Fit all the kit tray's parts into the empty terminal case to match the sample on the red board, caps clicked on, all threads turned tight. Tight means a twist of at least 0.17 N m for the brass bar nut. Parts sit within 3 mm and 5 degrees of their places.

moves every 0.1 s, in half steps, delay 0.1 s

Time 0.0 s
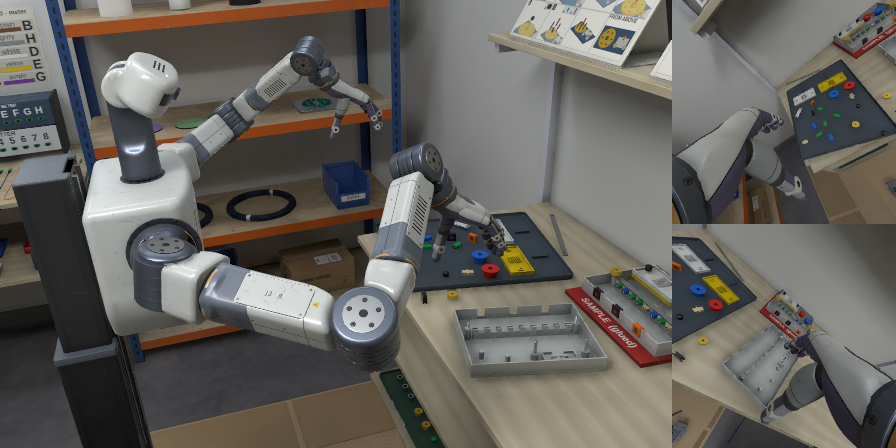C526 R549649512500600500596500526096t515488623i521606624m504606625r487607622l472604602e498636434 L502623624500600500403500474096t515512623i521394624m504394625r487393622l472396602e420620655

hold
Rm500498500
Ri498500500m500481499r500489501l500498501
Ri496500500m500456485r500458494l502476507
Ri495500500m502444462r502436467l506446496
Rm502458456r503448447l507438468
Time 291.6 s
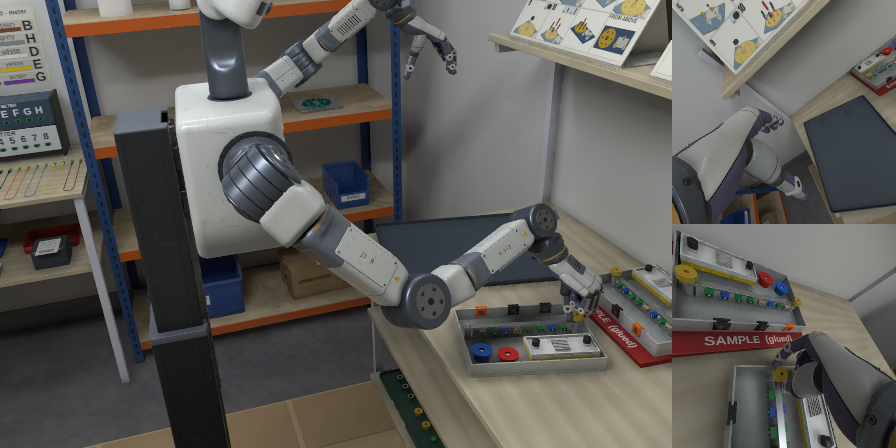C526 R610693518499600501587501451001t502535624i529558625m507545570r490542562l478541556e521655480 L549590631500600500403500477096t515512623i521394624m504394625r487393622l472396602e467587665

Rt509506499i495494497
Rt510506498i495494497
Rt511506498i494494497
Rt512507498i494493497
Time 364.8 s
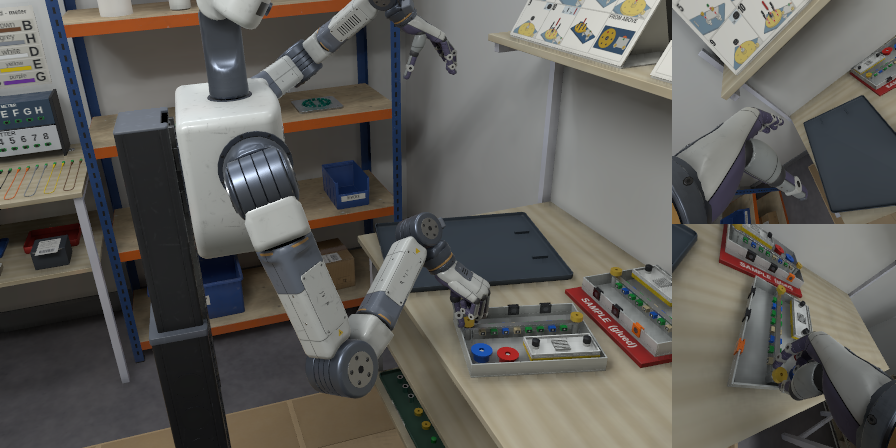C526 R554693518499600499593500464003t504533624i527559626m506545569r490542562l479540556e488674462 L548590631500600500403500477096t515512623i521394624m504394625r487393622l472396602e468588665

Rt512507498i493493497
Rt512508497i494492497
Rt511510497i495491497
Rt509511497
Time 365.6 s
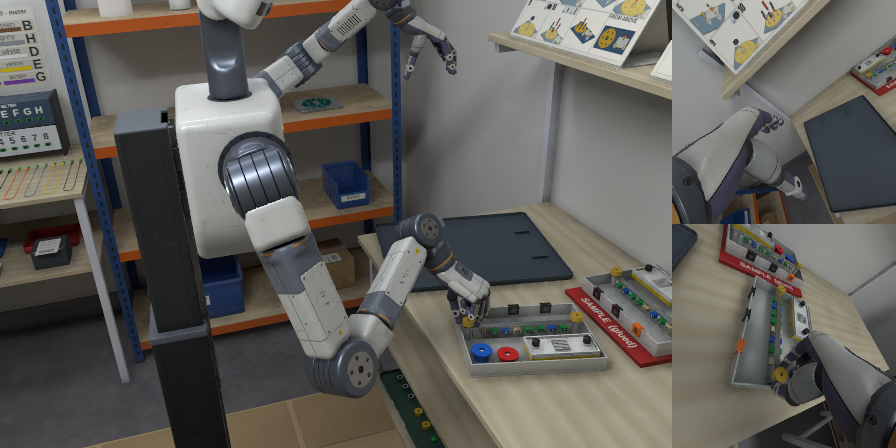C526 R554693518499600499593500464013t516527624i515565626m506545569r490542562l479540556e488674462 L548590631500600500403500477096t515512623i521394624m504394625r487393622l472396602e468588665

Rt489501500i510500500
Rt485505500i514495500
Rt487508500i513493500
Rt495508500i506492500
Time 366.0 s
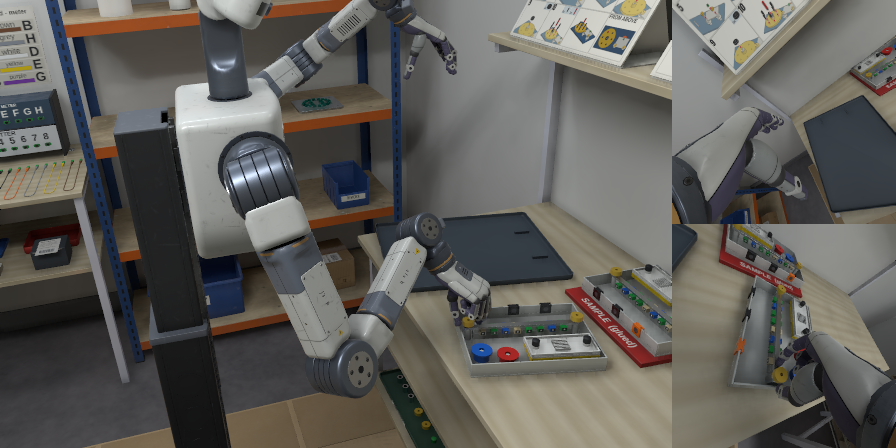C526 R554693518499600499593500464012t504528624i527564625m506545569r490542562l479540556e488674462 L549590631500600500403500477096t515512623i521394624m504394625r487393622l472396602e468588665

Rt502510500i498491499
Rt508510499i494489498
Rt509507500i494492498
Rt509506499
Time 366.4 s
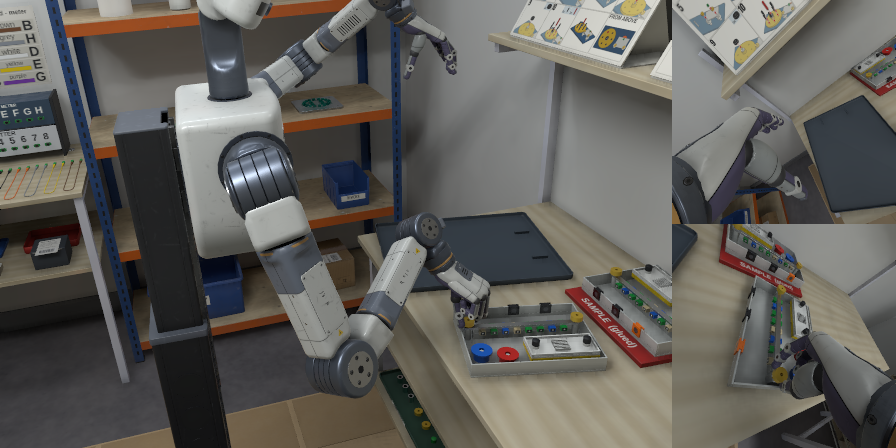C526 R554693518499600499593500464002t502534624i529557625m506545569r490542562l479540556e488674462 L548590631500600500403500477096t515512623i521394624m504394625r487393622l472396602e468588665

Rt509506499i495494497
Rt510506498i495494497
Rt511506498i494494497
Rt512507498i494494497
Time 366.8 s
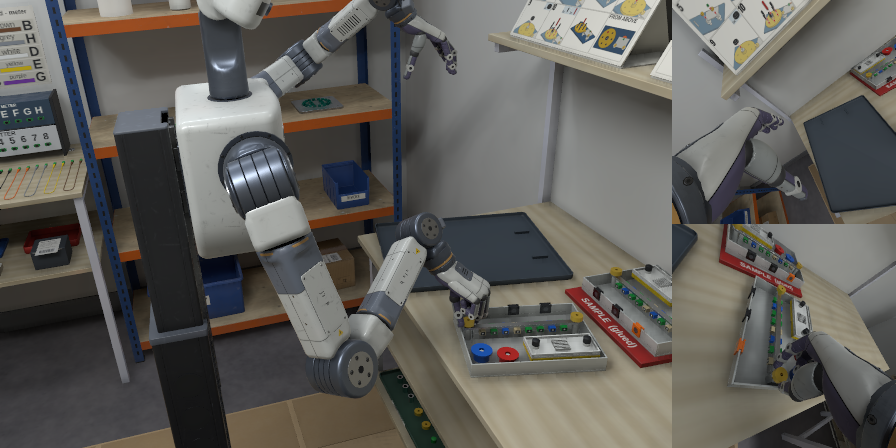C526 R554693518499600499593500464005t504532624i526559625m506545569r490542562l479540556e488674462 L549590631500600500403500477096t515512623i521394624m504394625r487393622l472396602e468588665

Rt512508498i494493497
Rt511509497i494492497
Rt510510497
Rt505500499i496500499
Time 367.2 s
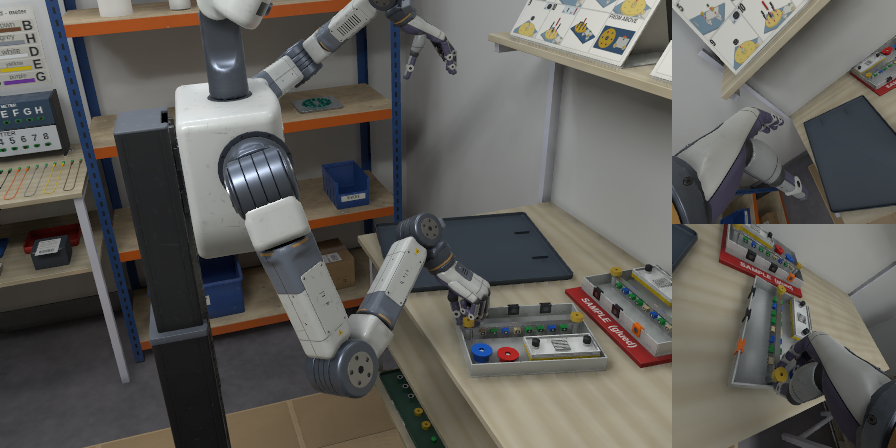C526 R554693518499600499593500464010t513529624i518563625m506545569r490542562l479540556e488674462 L549590631500600500403500477096t515512623i521394624m504394625r487393622l472396602e468588665

Rt503498500i498503500
Rt502496500i499505500
Rt499497500i502503500
Rt492499500i508501500
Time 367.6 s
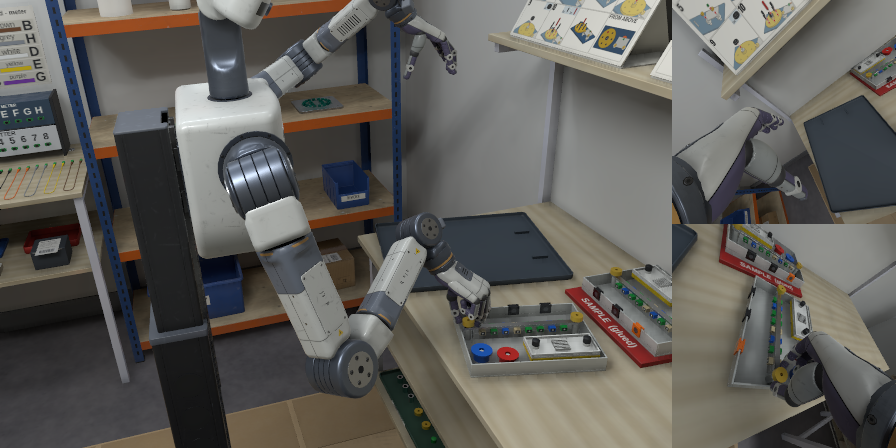C526 R554693518499600499593500464015t517526624i515566625m506545569r490542562l479540556e488674462 L548590631500600500403500477096t515512623i521394624m504394625r487393622l472396602e468588665

Rt486504500i513496500
Rt485507500i514493500
Rt490508499i508492499
Rt499509499i501492499
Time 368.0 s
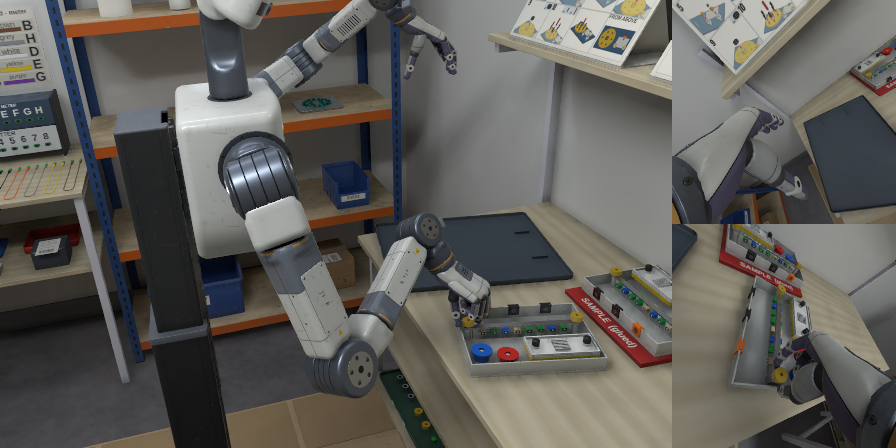C526 R554693518499600499593500464009t502529624i530562625m506545569r490542562l479540556e488674462 L549590631500600500403500477096t515512623i521394624m504394625r487393622l472396602e468588665

Rt506510499i495490498
Rt509510499i494490498
Rt509506500i495493498
Rt509506499i495494497
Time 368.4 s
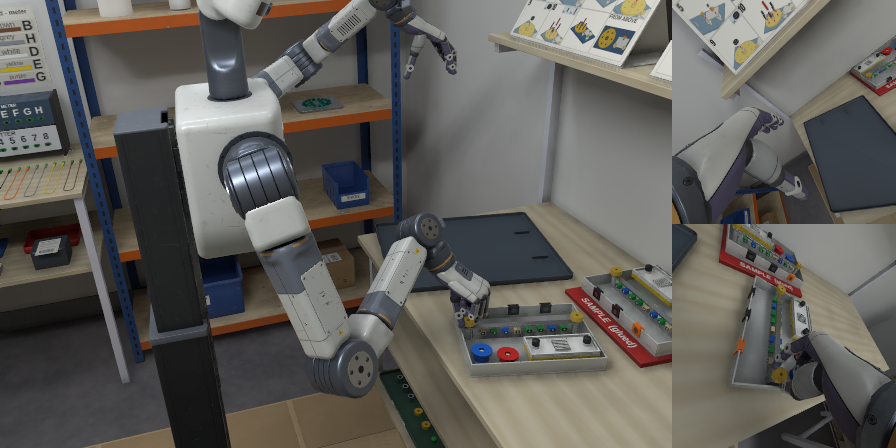C526 R554693518499600499593500464001t502534624i529557625m506545569r490542562l479540556e488674462 L548590631500600500403500477096t515512623i521394624m504394625r487393622l472396602e468588665

Rt509506499i494494497
Rt510506498i494494497
Rt512506498i494494497
Rt512507498i494493497
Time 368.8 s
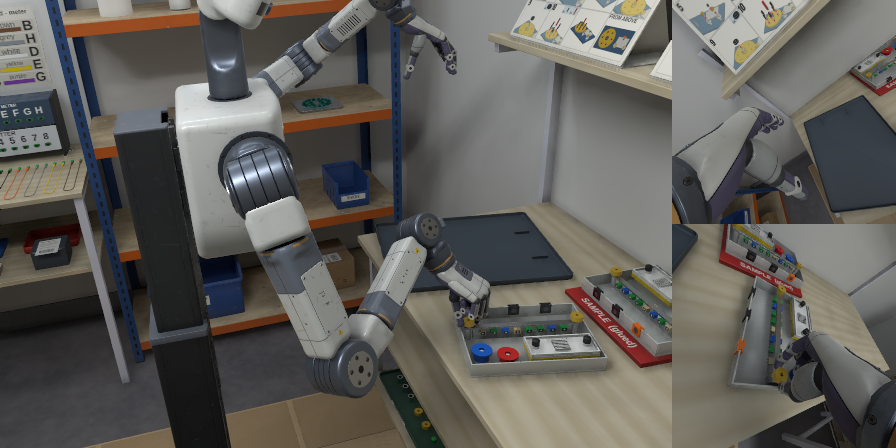C526 R554693518499600499593500464005t505532624i524560626m506545569r490542562l479540556e488674462 L549590631500600500403500477096t515512623i521394624m504394625r487393622l472396602e468588665

Rt512509498i494492497
Rt510510497i495491497
Rt509511497
Rt504499499i498502499
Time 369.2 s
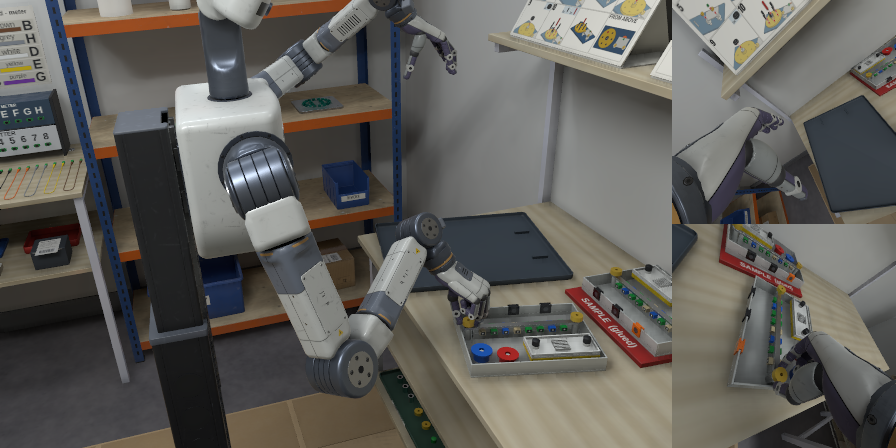C526 R554693518499600499593500464010t513529624i516563625m506545569r490542562l479540556e488674462 L549590631500600500403500477096t515512623i521394624m504394625r487393622l472396602e468588665

Rt502496500i499504500
Ri500504500
Rt495498500i505502500
Rt488502500i511499500
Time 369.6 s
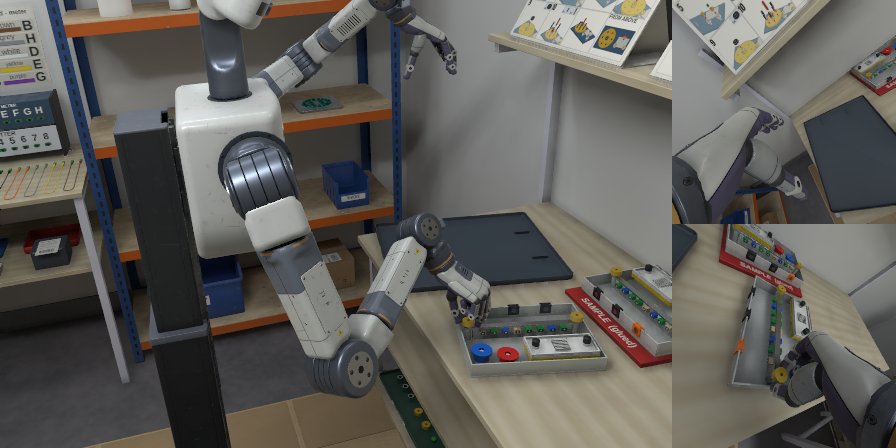C526 R554693518499600499593500464015t516525624i515566625m506545569r490542562l479540556e488674462 L549590631500600500403500477096t515512623i521394624m504394625r487393622l472396602e468588665

Rt484506500i514495500
Rt488508500i511493500
Rt496509499i504492499
Rt504510499i497490498
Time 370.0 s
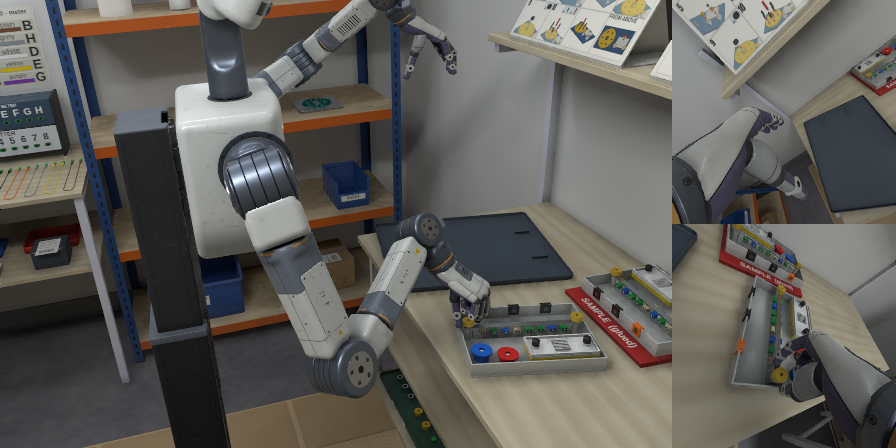C526 R554693518499600499593501464007t500531624i530561625m506545569r490542562l479540556e488674462 L549590631500600500403500477096t515512623i521394624m504394625r487393622l472396602e468588665

Rt508510499i494490498
Rt509507499
Rt509506499i496493498
Rt509506499i495494497
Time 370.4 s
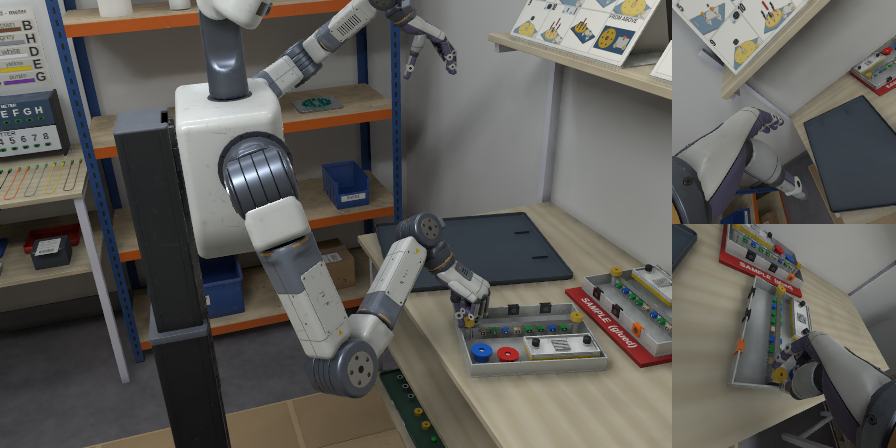C526 R554693518499600499593500464002t503534624i528558626m506545569r490542562l479540556e488674462 L548590631500600500403500477096t515512623i521394624m504394625r487393622l472396602e468588665

R500502500t510506499i494494497
Rt511506498i494494497
Rt512507498i494493497
Rt512508497i494493497
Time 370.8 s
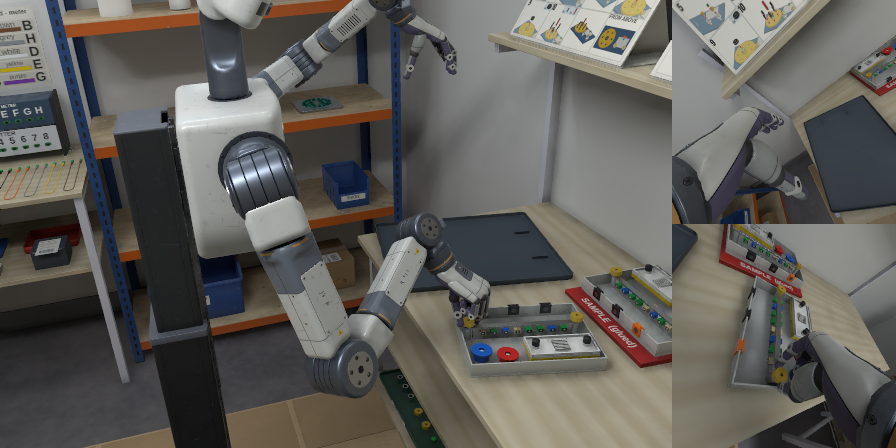C526 R554693518499600499593500464007t506531624i523560626m506545569r490542562l479540556e488674462 L549590631500600500403500477096t515512623i521394624m504394625r487393622l472396602e468588665

Rt511509497i495492497
Rt510511497i497491497
Rt505500500i498501500
Rt503497500i498503500
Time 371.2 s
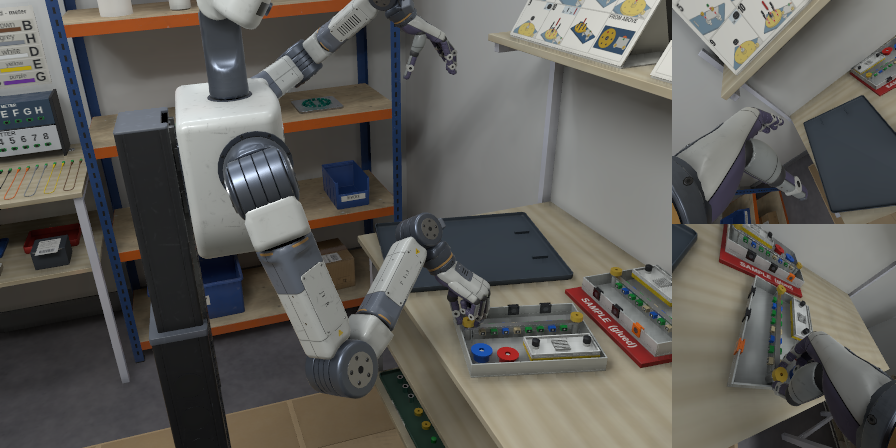C526 R554693518499600499593500464010t515529624i516563625m506545569r490542562l479540556e488674462 L549590631500600500403500477096t515512623i521394624m504394625r487393622l472396602e468588665

Rt501496500i498504500
Rt497497499i502503499
Rt490500500i509501500
Rt485505500i514496500
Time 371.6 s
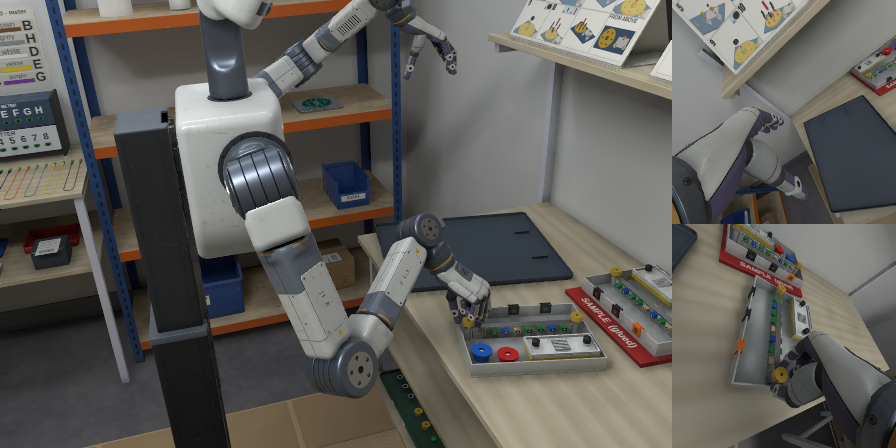C526 R554693518499600499593501464016t515525624i516566625m506545569r490542562l479540556e488674462 L549590631500600500403500477096t515512623i521394624m504394625r487393622l472396602e468588665

Rt486508500i514493500
Rt493509499i507492499
Rt501509499i499491498
Rt507510499i494490498
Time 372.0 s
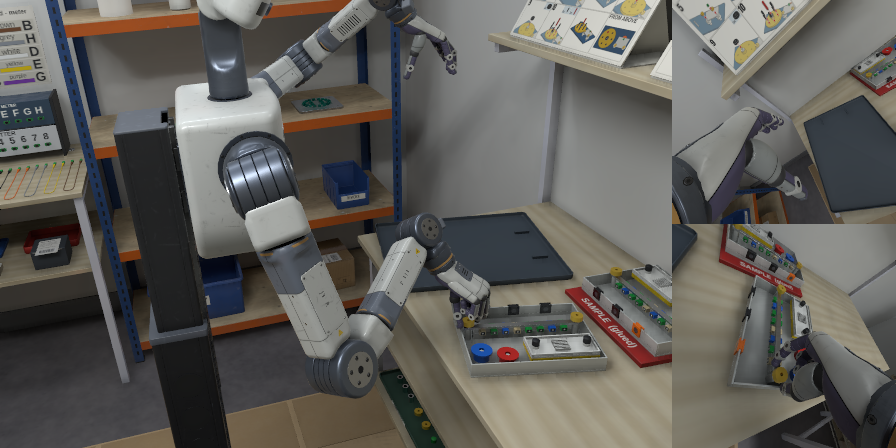C526 R554693518499600499593501464003t501534624i530558625m506545569r490542562l479540556e488674462 L549590631500600500403500477096t515512623i521394624m504394625r487393622l472396602e468588665

Rt508509499i494490498
Rt509506500i495493498
Rt509506499
Rt510506499i495494497
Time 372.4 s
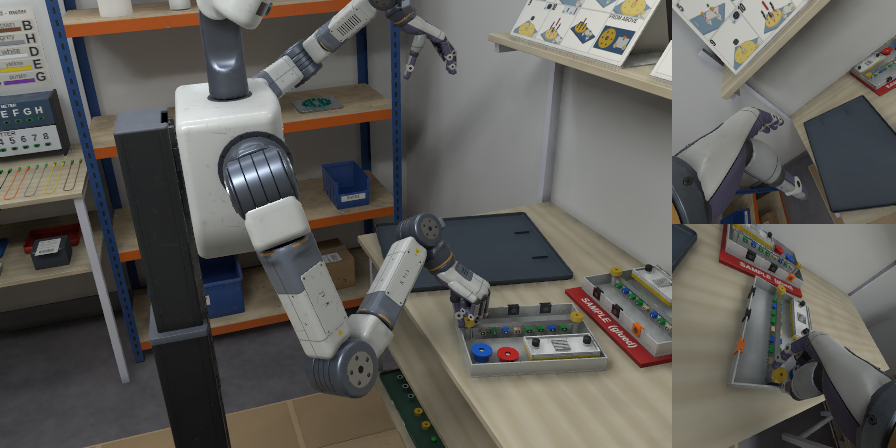C526 R554693518499600499593500464002t503534624i528557625m506545569r490542562l479540556e488674462 L548590631500600500403500477096t515512623i521394624m504394625r487393622l472396602e468588665

Rt511506498i494494497
Rt512506498i493494497
Rt512507498i493493497
Rt511509497i494492497
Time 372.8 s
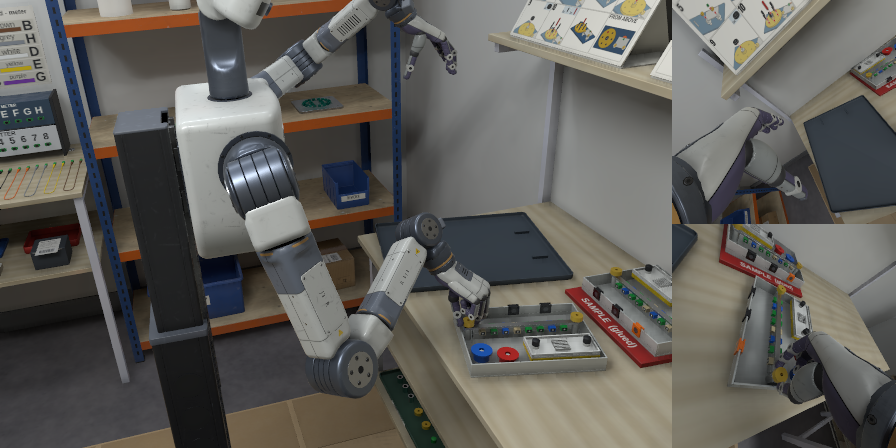C526 R554693518499600499593500464008t507530624i522561626m506545569r490542562l479540556e488674462 L549590631500600500403500477096t515512623i521394624m504394625r487393622l472396602e468588665

Rt510510497
hold
Rt504499500i499502500
Rt502496500i498505500
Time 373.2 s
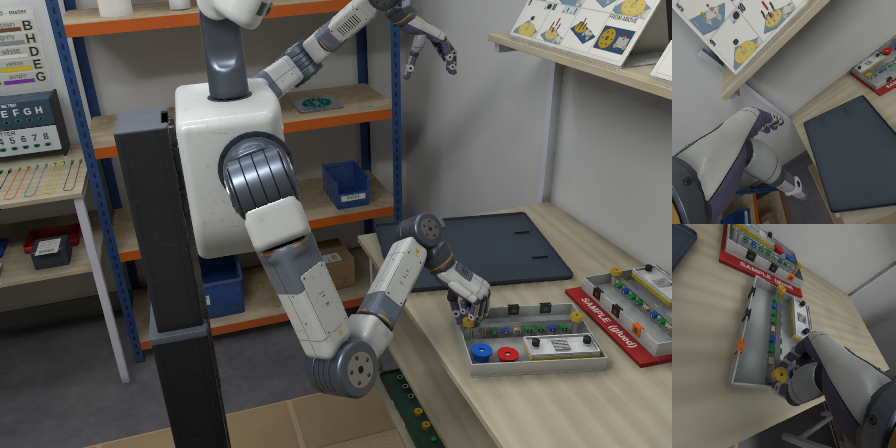C526 R554693518499600499593500464010t515529624i516563625m506545569r490542562l479540556e488674462 L549590631500600500403500477096t515512623i521394624m504394625r487393622l472396602e468588665

Rt500496500i500504500
Rt493498500i506502500
Rt487503500i512498500
Rt485507500i515494500
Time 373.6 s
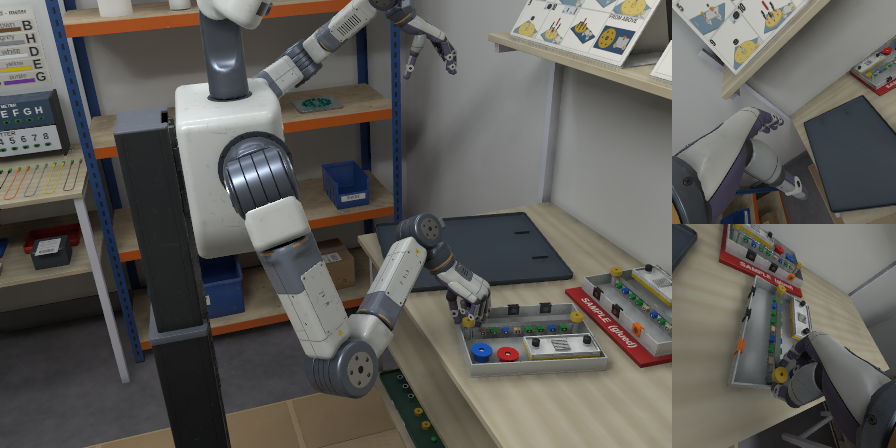C526 R554693518499600499593501464015t510525624i521566626m506545569r490542562l479540556e488674462 L549590631500600500403500477096t515512623i521394624m504394625r487393622l472396602e468588665

Rt490509499i510492499
Rt498509499i503492499
Rt505510499i496490498
Rt508510499i493490497
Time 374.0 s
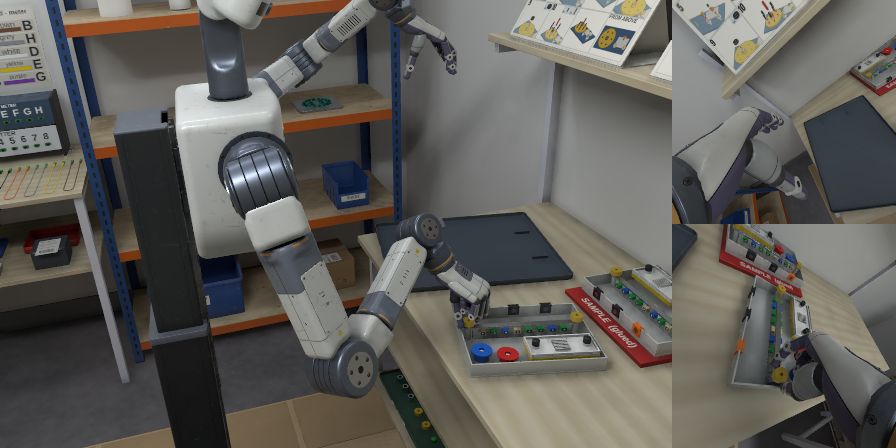C526 R554693518499600499593501464002t501534624i530557625m506545569r490542562l479540556e488674462 L549590631500600500403500477096t515512623i521394624m504394625r487393622l472396602e468588665

Rt509506500i495493498
Ri495493498
Rt509506499i495494498
Rt510506498i494494497
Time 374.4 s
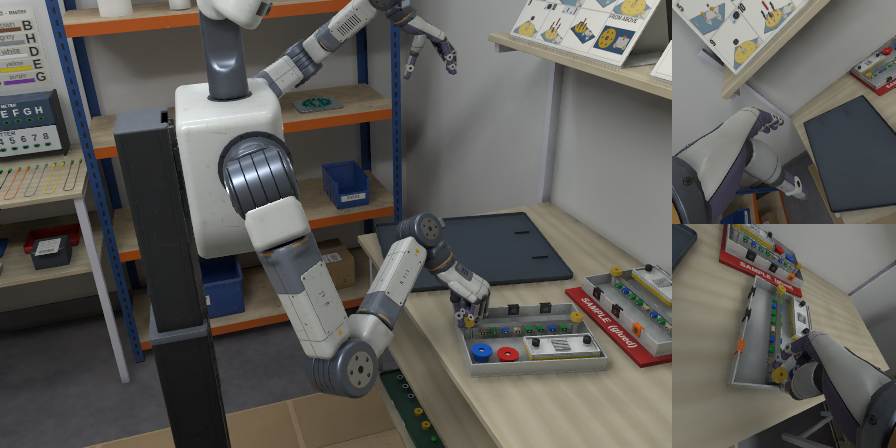C526 R554693518499600499593500464002t503534624i528558625m506545569r490542562l479540556e488674462 L548590631500600500403500477096t515512623i521394624m504394625r487393622l472396602e468588665

Rt511506498i493494497
Rt512507498i494493497
Rt512508498i494492497
Rt511510497i495491497
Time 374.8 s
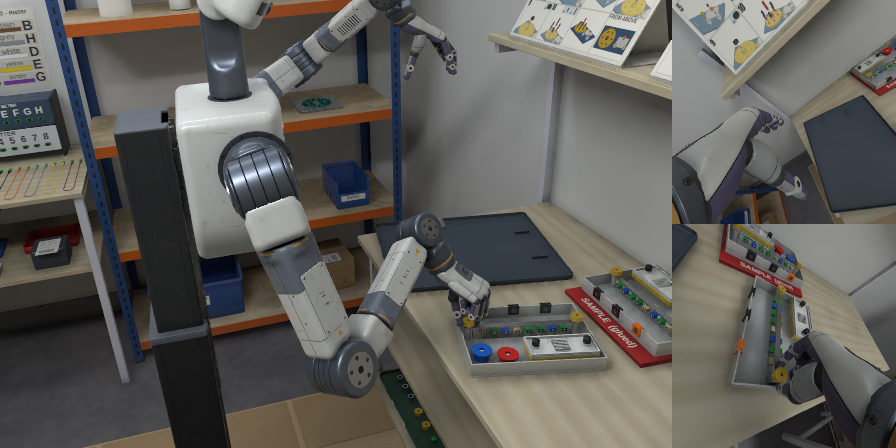C526 R554693518499600499593500464008t508530624i521561626m506545569r490542562l479540556e488674462 L549590631500600500403500477096t515512623i521394624m504394625r487393622l472396602e468588665

Rt509511497i497491497
Rt505500499i498501499
Rt503497499i499504499
Rt501496499i499504499
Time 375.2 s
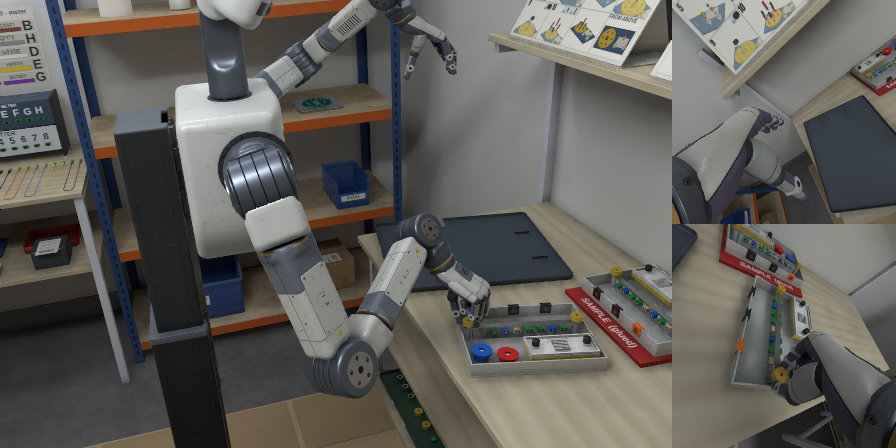C526 R554693518499600499593500464012t516527624i515564625m506545569r490542562l479540556e488674462 L549590631500600500403500477096t515512623i521394624m504394625r487393622l472396602e468588665

Rt496498500i504503500
Rt489501500i510500500
Rt485505500i515495500
Rt486508500i512493500
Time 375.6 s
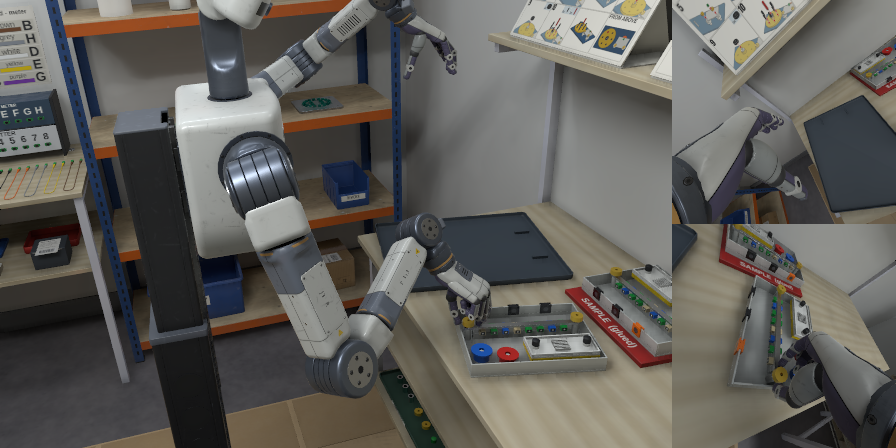C526 R554693518499600499593500464015t509526624i522566625m506545569r490542562l479540556e488674462 L549590631500600500403500477096t515512623i521394624m504394625r487393622l472396602e468588665

Rt494508500i505492500
Rt502510500i498491499
Rt508510499i494489498
Rt510507500i495492498
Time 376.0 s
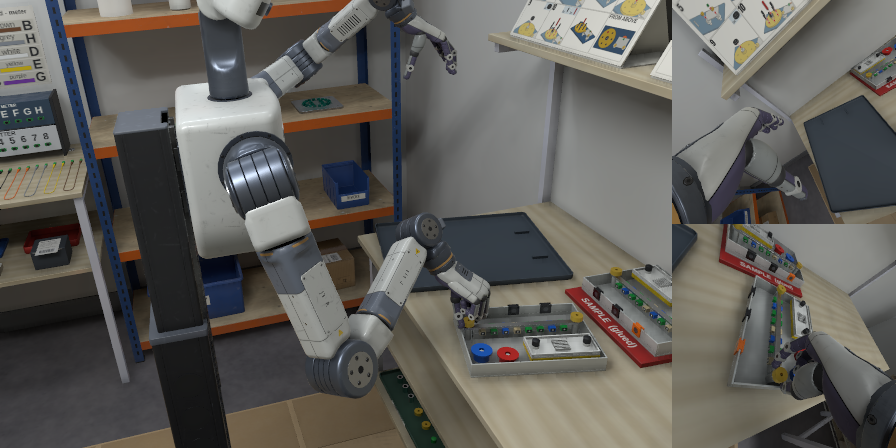C526 R554693518499600499593501464002t501535624i529557625m506545569r490542562l479540556e488674462 L549590631500600500403500477096t515512623i521394624m504394625r487393622l472396602e468588665

Rt509506499i495493498
Rt509506499i495494497
Rt510506498i495494497
Rt511506498i494494497
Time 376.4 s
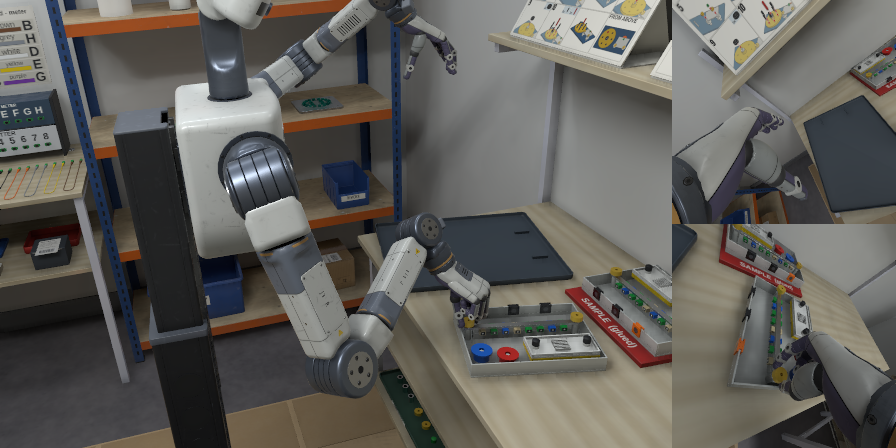C526 R554693518499600499593500464003t503533624i526558625m506545569r490542562l479540556e488674462 L549590631500600500403500477096t515512623i521394624m504394625r487393622l472396602e468588665

Rt512507498i494494497
Rt512508498i493493497
Rt511509497i494492497
Rt510510497
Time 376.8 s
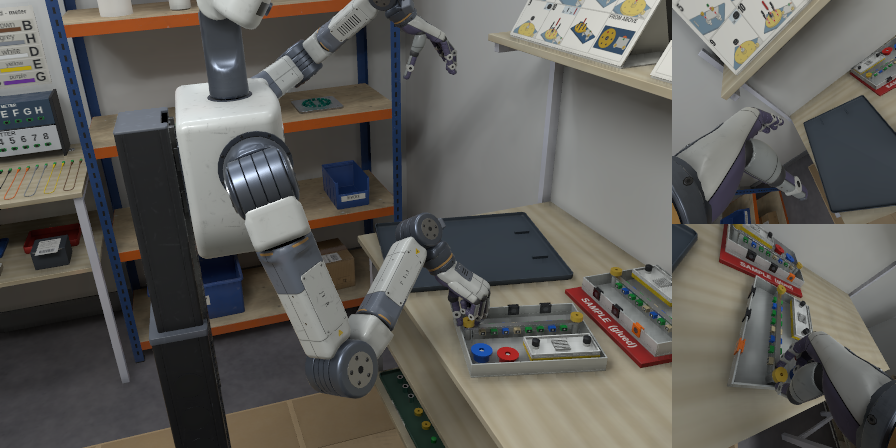C526 R554693518499600499593500464009t510529624i519562625m506545569r490542562l479540556e488674462 L549590631500600500403500477096t515512623i521394624m504394625r487393622l472396602e468588665

Rt505500499i497500500
Rt503498500i499503500
Rt502496500i499505500
Rt499497500i502503500
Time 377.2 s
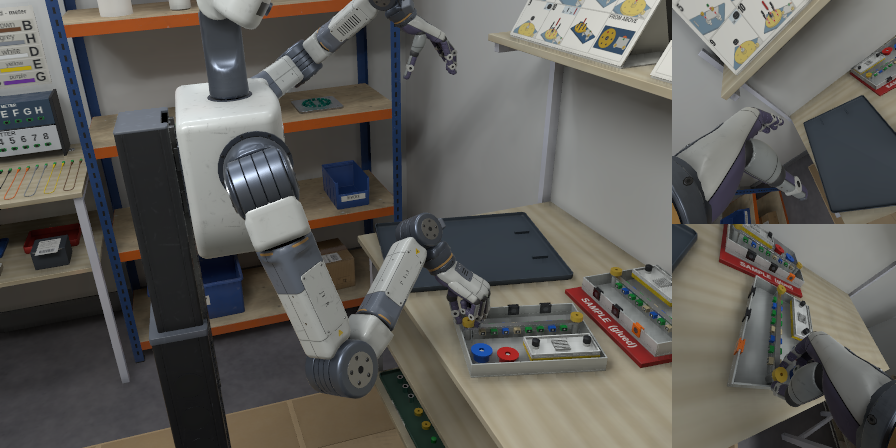C526 R554693518499600499593500464013t516527624i515564625m506545569r490542562l479540556e488674462 L549590631500600500403500477096t515512623i521394624m504394625r487393622l472396602e468588665

Rt492499500i508501500
Rt486504500i513496500
Rt485507500i514493500
Rt491509499i508492499
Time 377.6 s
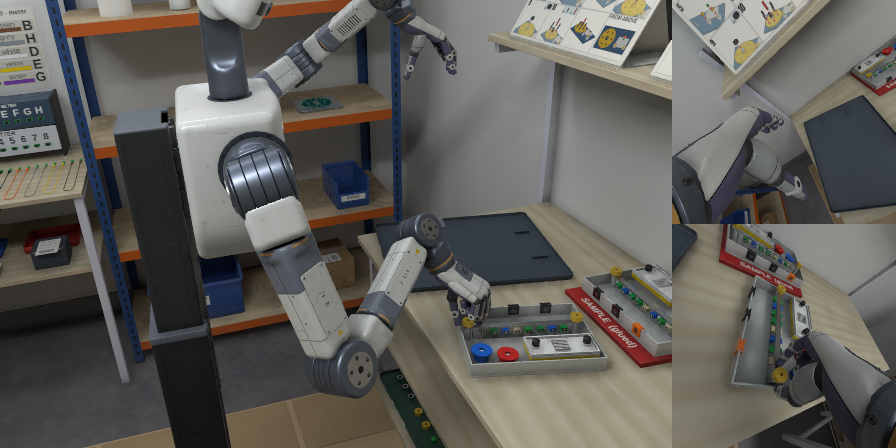C526 R554693518499600499593500464013t506527624i525565626m506545569r490542562l479540556e488674462 L549590631500600500403500477096t515512623i521394624m504394625r487393622l472396602e468588665

Rt499509499i501492498
Rt506510499i495490498
Rt508510499i494490498
Rt509506500i495493499
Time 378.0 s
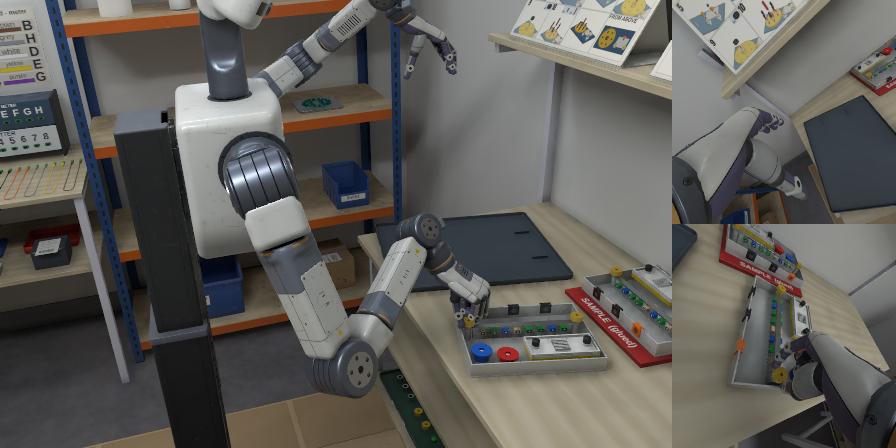C526 R554693518499600499593500464001t502535624i529557625m506545569r490542562l479540556e488674462 L548590631500600500403500477096t515512623i521394624m504394625r487393622l472396602e468588665

Rt509506499i495494497
Rt510506499i495494497
Rt510506498i494494496
Rt512506498i494494497
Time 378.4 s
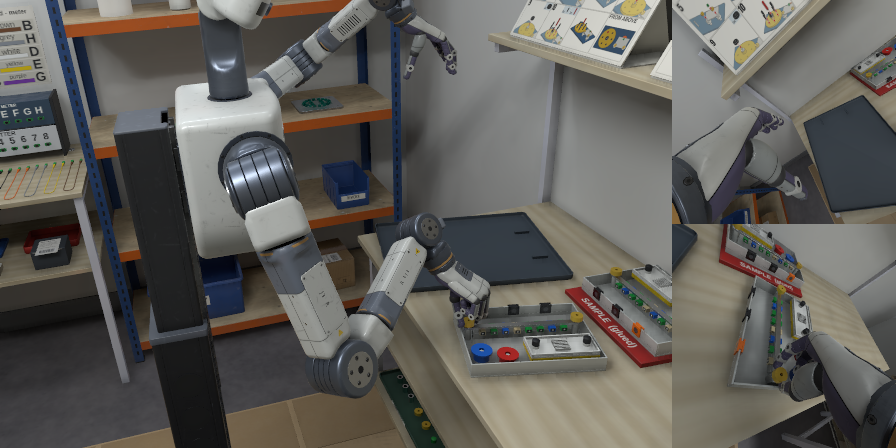C526 R554693518499600499593500464004t504533624i526559625m506545569r490542562l479540556e488674462 L549590631500600500403500477096t515512623i521394624m504394625r487393622l472396602e468588665

Rt512507498i493493497
Rt512509497i494492497
Rt510510497i495491497
Rt509511497
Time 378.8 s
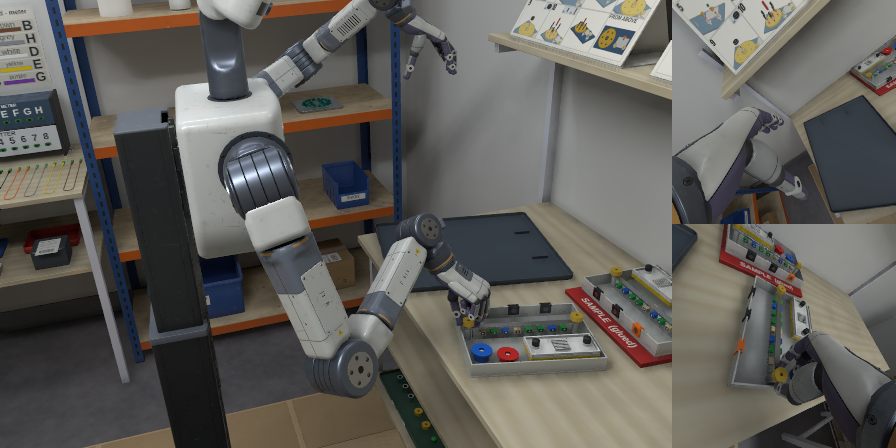C526 R554693518499600499593500464010t512529624i518562625m506545569r490542562l479540556e488674462 L549590631500600500403500477096t515512623i521394624m504394625r487393622l472396602e468588665

Rt504499500i498502500
Rt502497500i499504500
Rt500496500i500504500
Rt494498500i505502500
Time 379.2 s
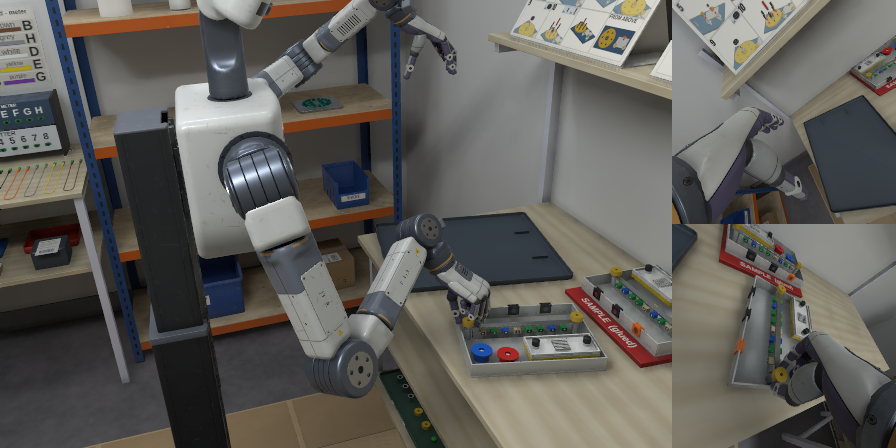C526 R554693518499600499593500464013t516527624i515565625m506545569r490542562l479540556e488674462 L548590631500600500403500477096t515512623i521394624m504394625r487393622l472396602e468588665

Rt488502500i511499500
Rt485506500i515495500
Rt488508499i511493499
Rt496509499i504492499
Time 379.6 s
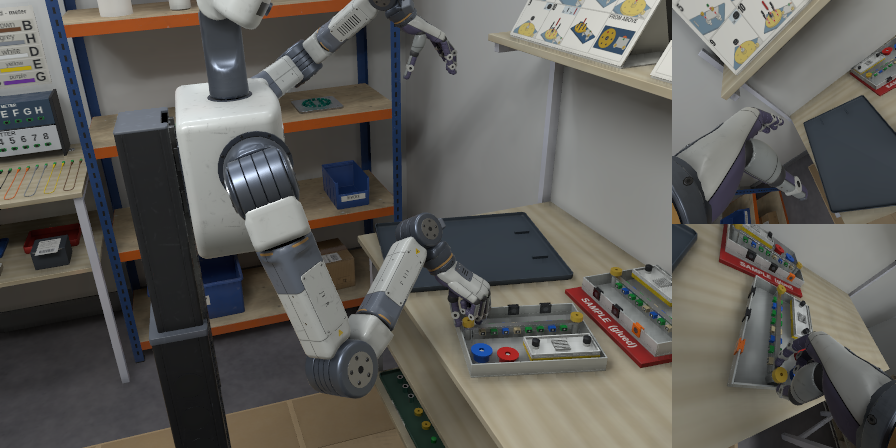C526 R554693518499600499593501464009t501530624i530562625m506545569r490542562l479540556e488674462 L549590631500600500403500477096t515512623i521394624m504394625r487393622l472396602e468588665

Rt504510499i497491498
Rt508510499i494490498
Rt509506500
Rt509506499i495493498
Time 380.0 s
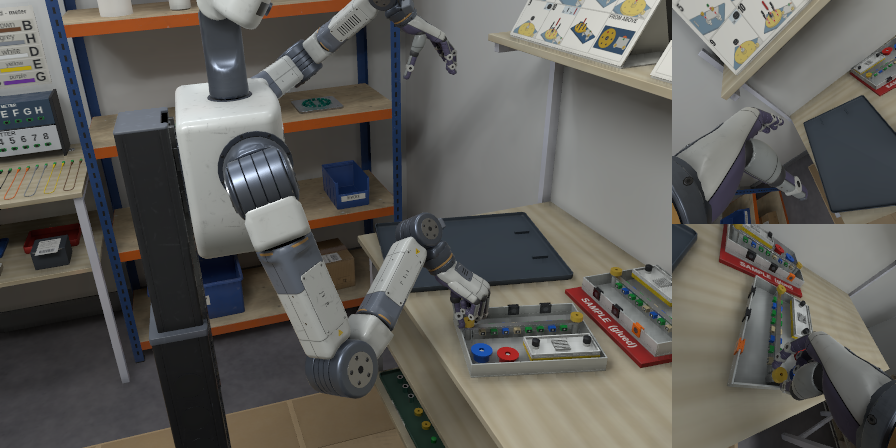C526 R554693518499600499593500464001t502535624i528557625m506545569r490542562l479540556e488674462 L548590631500600500403500477096t515512623i521394624m504394625r487393622l472396602e468588665

Rt509506499
Rt510506498i494494497
Rt511506498i494494497
Rt512507498i493494497
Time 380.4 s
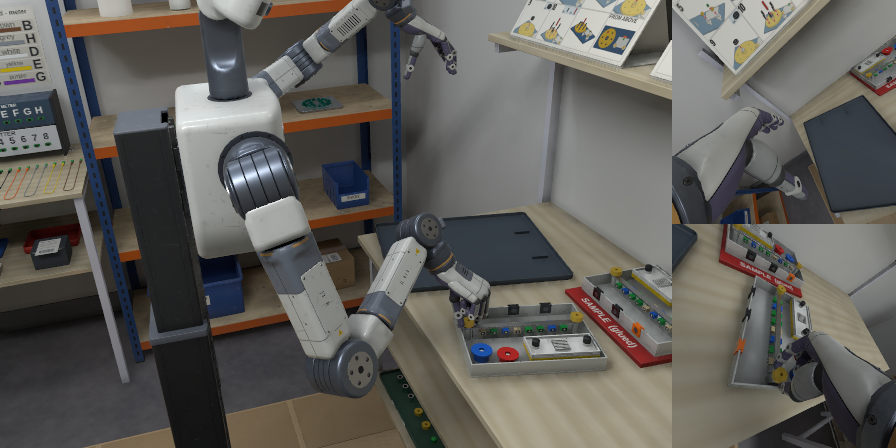C526 R554693518499600499593500464005t504532624i525559625m506545569r490542562l479540556e488674462 L549590631500600500403500477096t515512623i521394624m504394625r487393622l472396602e468588665

Rt512508498i494493497
Rt511509497i494492497
Rt510510497
Rt505500500i497500500
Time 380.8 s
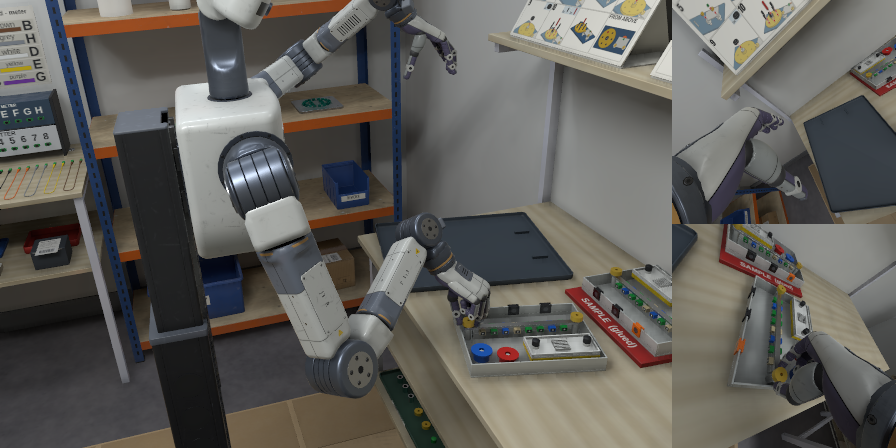C526 R554693518499600499593500464010t514529624i516563625m506545569r490542562l479540556e488674462 L549590631500600500403500477096t515512623i521394624m504394625r487393622l472396602e468588665

Rt503498500i499503500
Rt501496500i499505500
Rt497497499i503503499
Rt490500500i509501500
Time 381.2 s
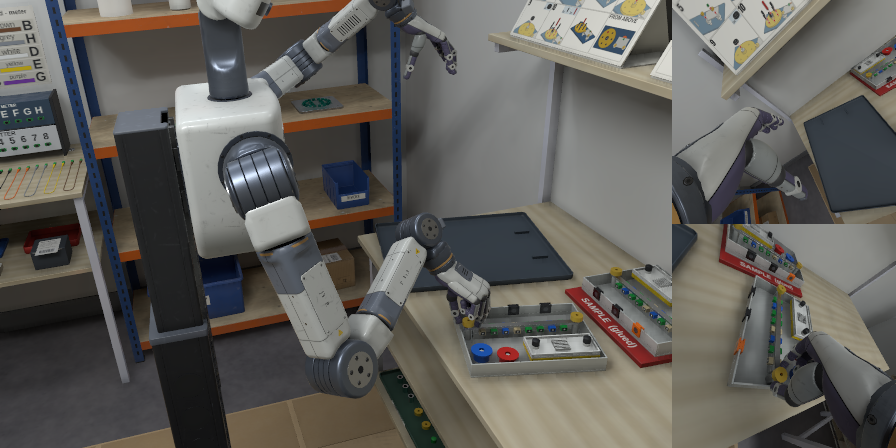C526 R554693518499600499593500464015t516525624i515567625m506545569r490542562l479540556e488674462 L548590631500600500403500477096t515512623i521394624m504394625r487393622l472396602e468588665

Rt485505500i514496500
Rt486508500i514493500
Rt493508499i507492499
Rt501509499i499491499
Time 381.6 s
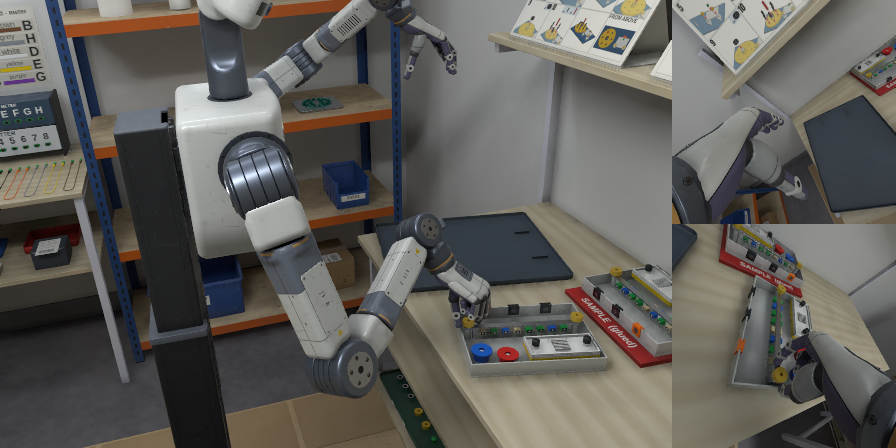C526 R554693518499600499593501464008t501530624i530562625m506545569r490542562l479540556e488674462 L549590631500600500403500477096t515512623i521394624m504394625r487393622l472396602e468588665

Rt507510499i494490498
Rt508510499i494490498
Rt509506500i495493498
Rt509506499
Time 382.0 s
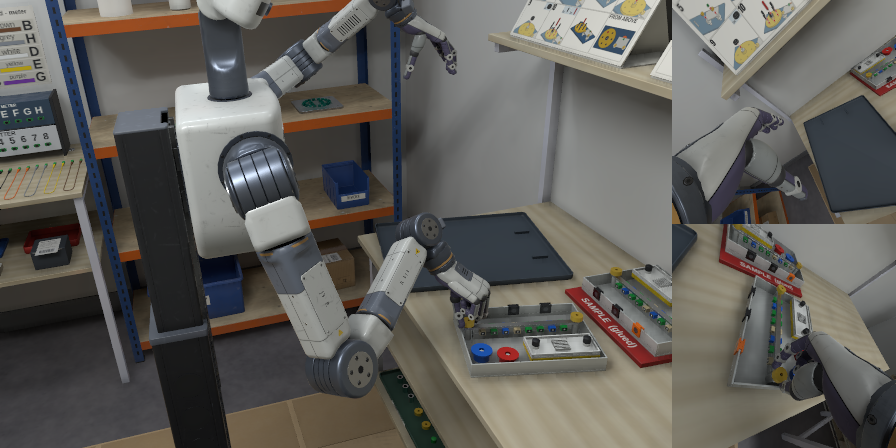C526 R554693518499600499593500464002t502534624i528557625m506545569r490542562l479540556e488674462 L548590631500600500403500477096t515512623i521394624m504394625r487393622l472396602e468588665

Rt510506499i495494497
R500502500t511506498i494494497
Rt512506498i493494497
Rt512507498i493493497
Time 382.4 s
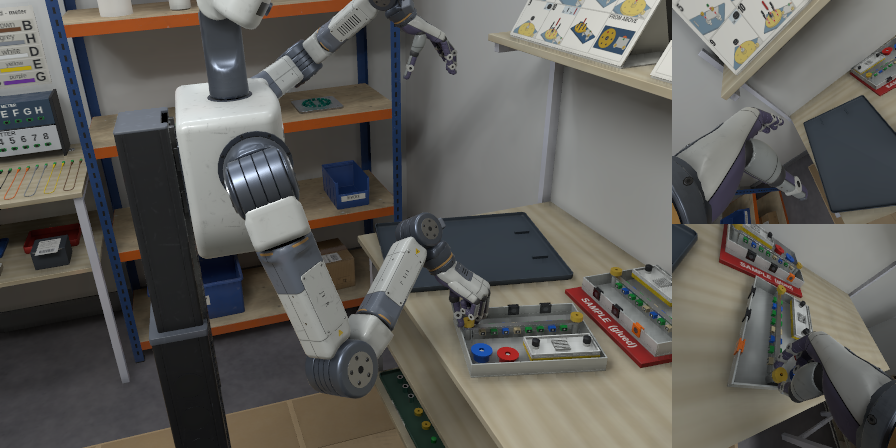C526 R554693518499600499593500464006t505532624i524560626m506545569r490542562l479540556e488674462 L549590631500600500403500477096t515512623i521394624m504394625r487393622l472396602e468588665

Rt511509497i494492496
Rt510510497i496491497
hold
Rt504499500i499502500
